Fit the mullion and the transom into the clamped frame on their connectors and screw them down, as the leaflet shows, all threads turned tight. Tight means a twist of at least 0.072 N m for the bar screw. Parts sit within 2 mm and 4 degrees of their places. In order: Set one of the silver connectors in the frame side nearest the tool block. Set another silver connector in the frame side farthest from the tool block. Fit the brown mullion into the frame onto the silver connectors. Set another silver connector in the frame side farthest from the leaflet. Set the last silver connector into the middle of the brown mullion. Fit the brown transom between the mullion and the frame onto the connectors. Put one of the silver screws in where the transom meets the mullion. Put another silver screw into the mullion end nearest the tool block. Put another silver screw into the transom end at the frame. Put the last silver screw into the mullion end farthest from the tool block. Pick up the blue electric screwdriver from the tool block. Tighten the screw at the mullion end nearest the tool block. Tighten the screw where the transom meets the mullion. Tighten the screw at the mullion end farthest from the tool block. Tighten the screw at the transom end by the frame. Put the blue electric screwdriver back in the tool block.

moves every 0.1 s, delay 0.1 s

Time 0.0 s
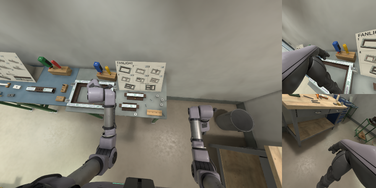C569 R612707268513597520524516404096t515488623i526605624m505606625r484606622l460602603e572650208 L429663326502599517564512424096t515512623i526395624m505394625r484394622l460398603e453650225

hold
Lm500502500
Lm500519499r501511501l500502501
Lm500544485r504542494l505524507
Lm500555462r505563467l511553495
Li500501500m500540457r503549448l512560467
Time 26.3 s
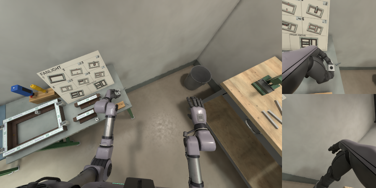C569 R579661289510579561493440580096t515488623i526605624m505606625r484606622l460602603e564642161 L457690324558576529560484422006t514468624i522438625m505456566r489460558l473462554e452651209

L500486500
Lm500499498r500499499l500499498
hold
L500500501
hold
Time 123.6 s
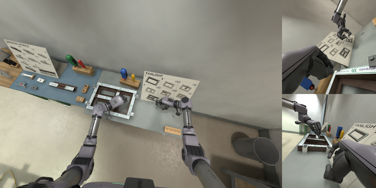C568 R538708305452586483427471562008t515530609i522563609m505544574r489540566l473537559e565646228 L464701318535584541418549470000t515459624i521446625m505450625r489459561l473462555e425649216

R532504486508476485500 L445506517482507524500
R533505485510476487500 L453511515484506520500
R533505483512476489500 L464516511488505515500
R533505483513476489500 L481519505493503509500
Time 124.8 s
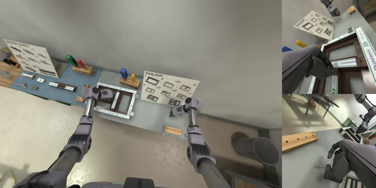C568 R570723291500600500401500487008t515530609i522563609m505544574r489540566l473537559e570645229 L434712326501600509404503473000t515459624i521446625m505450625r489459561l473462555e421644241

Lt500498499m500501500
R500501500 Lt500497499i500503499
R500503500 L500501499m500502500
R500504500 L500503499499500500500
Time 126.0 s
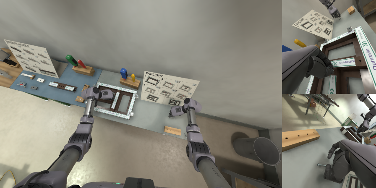C568 R570728291500600500401500487008t515530609i522563609m505544574r489540566l473537559e570644231 L435714325501600508404503473000t515459624i521448625m505451626r489459561l473462555e422643243

R499505500 L501501501
R500505500
R500505499 L500501501
R500505500
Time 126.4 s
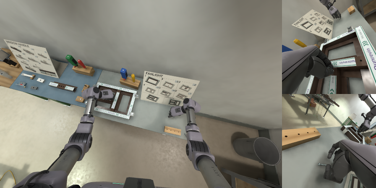C568 R570730291500600500401500487008t515530609i522563609m505544574r489540566l473537559e569644233 L435715326501600508404503473000t515459624i521448625m505451626r489459561l473462555e422643243

R500505500 L500502500
R500505500 L500502500
R500505500 L500503499
R500505500 L500504499
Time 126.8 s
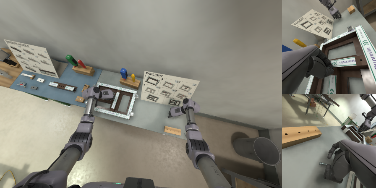C568 R570732291500600500401500487008t515530609i522563609m505544574r489540566l473537559e569643234 L435715326501600508404503473000t515459624i521448625m505451626r489459561l473462555e422643244

R500505500
R500505500
hold
hold
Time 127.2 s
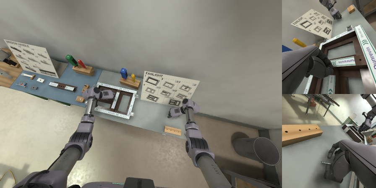C568 R570735291500600500401500487008t515530609i522563609m505544574r489540566l473537559e569643236 L435716326501600508404503473000t515459624i521448625m505451626r489459561l473462555e423643244

hold
Rt500501500i500499500
Rt500505500i499495500
hold
Ri499495500
Rt500502500i499495500
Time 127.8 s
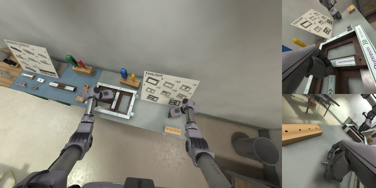C568 R570735291500600500401500487003t515534608i522559609m505544574r489540566l473537559e569643236 L435716326501600508404503473000t515459624i521448625m505451626r489459561l473462555e423643244

Rt500502500i499495500
Rt500503500i499495500
Rt500504500i499495500
Rt500504500
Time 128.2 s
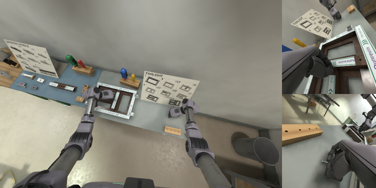C568 R570735291500600500401500487000t515536608i521553610m505544574r489540566l473537559e569643236 L435716326501600508404503473000t515459624i521448625m505451626r489459561l473462555e423643244

R500501500t500501500i500499500
Rt501501499i500498498
Rt501503498i500496497m500500497r500500497l500500498
hold
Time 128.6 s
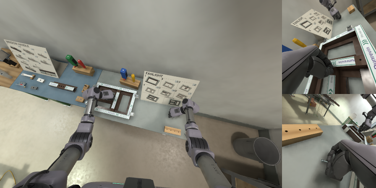C568 R570735291500600500401500487000t515538608i521551610m505544574r489540566l473537559e569642236 L435716326501600508404503473000t515459624i521448625m505451626r489459561l473462555e423643244

Rm500500497r500500497l500500497
Rm500500497r500500497
hold
Rm500500497r500500497l500500498 Lt501497499i500501500m500502498
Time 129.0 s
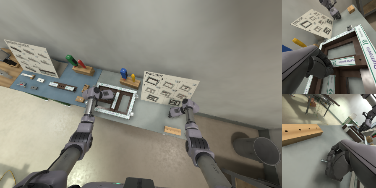C568 R570735291500600500401500487000t515538608i521551609m505544570r489540562l473537556e569642237 L435716326501600508404503473000t515459624i521448625m505451626r489459561l473462555e423643244

R500500500 Lt501498500m500501499
R500497500m500500497r500501498l500501498 L500502500t500499500i500501500
R500491500 L500504500t499500500i500500499m500499501
R500475500 L500505500t500501500
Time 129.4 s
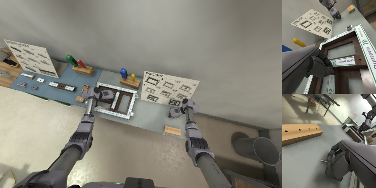C568 R570734291500600500401500487000t515539608i521551610m505544567r489540559l473538554e569643236 L435717326501600508404503473000t516459625i521447625m505451625r489459561l473462555e423643244

R499459501i500495498m500501499r500501499l500501499 L500504500i500499500m500498501
R495454502498503501500 Lt500502500i500498500m500498500
R489458505496507503500 Lt500504500i500496500m500496500
R480472511492514507500 Lt500508499i501492500m500490499r500500501l500500501
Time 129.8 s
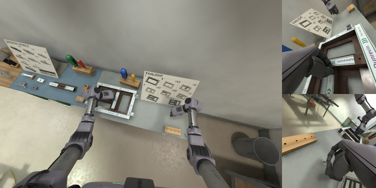C568 R569719291500600499401500489000t515538608i521550610m505545565r488542558l473539553e570646226 L435718326501600508404503473000t515460624i521446625m505449626r489459561l473462555e423643245

R472486515488521510500 Lt500513500i501490501m500486500r500501503l500501503
R466492518486524511500 Lt500513500i501493501m500491500r500501504
R465495517486525512500 L499498500t500508500i500498500l500500502
R466495517488525513500 L500489500t500499500l500500501
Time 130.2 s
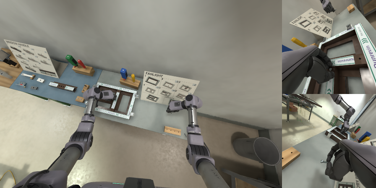C568 R557711297486598486402488517000t515538608i521550610m505545565r488542558l473539553e568645229 L435718326501600508404503473021t515472624i522436625m505437625r489460564l473462558e423643245

R466496516490525514500 L501479499t500496500r500500501l500500501
R466497515492524515500 L506472497501500498500
R466497514493525516500 L514469495503499495500
R467497514494525516500 L530476490508496488500
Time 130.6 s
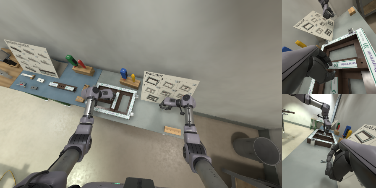C568 R541708304459589480420475554000t515538608i521550610m505545565r488542558l473539553e565646229 L436710325502600509404504473019t515471624i522437625m505436625r489460566l473462559e421644241

R467497513495525517500 L546485484513494481500
R466497512497525517500 L555491481516493477500
R466497512500525517500 L557493481518493477500
R465497512502525518500 L556494481519492477500
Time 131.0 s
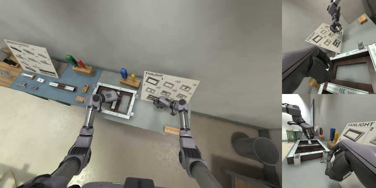C568 R526706311433574493452465581000t515538608i521550610m505545565r488542558l473539553e559648223 L454702320523594526410531469019t515470624i522437625m505436625r489460566l473462559e422648224

R466498511503525517500 L555495481519493478500
R470498510502522514500 L551495483517494481500
R477499508502517511500 L546496486515494484500
R488499504501509506500 L542497488514495486500
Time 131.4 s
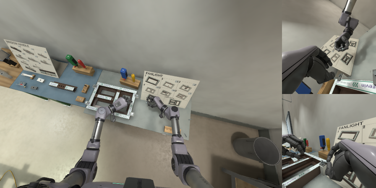C568 R511704317419555521493456589000t515538608i521550610m505545565r488542558l473539553e549650216 L478698313545573552428564473019t515470624i522437625m505436625r489460566l473462559e432650209

R496500501 L539497488513495487500
L532497490511496489500
L524498492509497491500
L513499496505499495500
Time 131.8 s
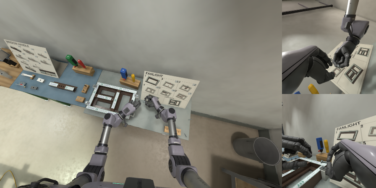C568 R507704318419551528502455589000t515538608i521550610m505545565r488542558l473539553e547650215 L495696308552552568443580482019t515470624i522437625m505436625r489460566l473462559e441650205

hold
hold
L500500500
Rt501504499i500495496l500501499 L501501500501500500500
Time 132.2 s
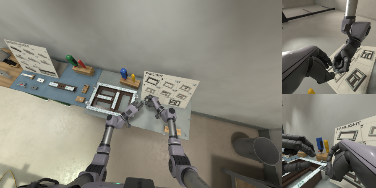C568 R507704318419551528502455589000t515538608i521550610m505545565r488542558l473539553e547650215 L498695308554546571447584485019t515470624i522437625m505436625r489460566l473462559e443650206

L505504503503498499500
L509508506504497498500
L513510509505497498500
L513511510505497499500
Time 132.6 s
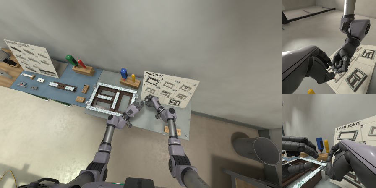C568 R507704318419551528502455589000t515538608i521550610m505545565r488542558l472540552e547650215 L501697309553543573449585487019t515470624i522437625m505436625r489460566l473462559e444650209

L510509509503498499500
L507506507
L503503504500500500500
hold
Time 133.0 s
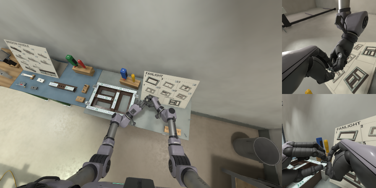C568 R507704318419551528502455589000t515538608i521550610m505545565r488542558l472540552e547650215 L505701313551538577451586490019t515470624i522437625m505436625r489460566l473462559e447650217

hold
hold
Lm500502500
Lt500496500i500503500m500505500
Lm500505500
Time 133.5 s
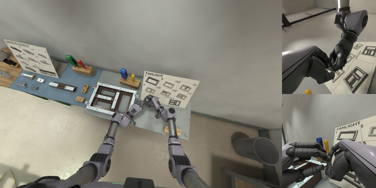C568 R507704318419551528502455589000t515538608i521550610m505545565r488542558l472540552e547650215 L505701313551539577450586490018t515470624i522437625m505438625r489460566l473462559e447650218

Lt500496500i500504500m500505500
Lt500497500i500504500m500505500
Lt500497500i500504500m500505500
Lt500497500i500504500m500505500
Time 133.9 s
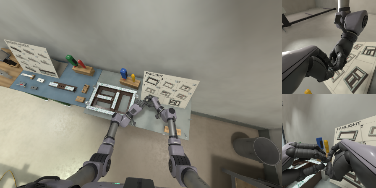C568 R507704318419551528502455589000t515538608i521550610m505545565r488542558l472540552e547650215 L505701313551539577450586490007t515465624i521442625m505444625r489460566l473462559e447650218

Lt500496500i500504500m500505500
Li500504500m500503500
Lt500496500i500504500
Lt500499500i500500499m500502499
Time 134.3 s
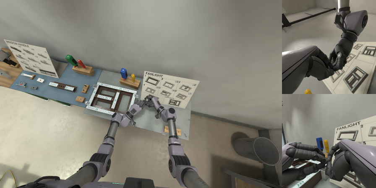C568 R507704318419551528502455589000t515538608i521550610m505545565r488542558l472540552e547650215 L505701313551539577450586490000t515462624i521446625m505449626r489460566l473462559e447650218

Lt500497499i500500499r500500498l500500499
Lt500496499i500501500m500504499r500500497l500500498
Lr500500497l500500497
Li500502500r500499498
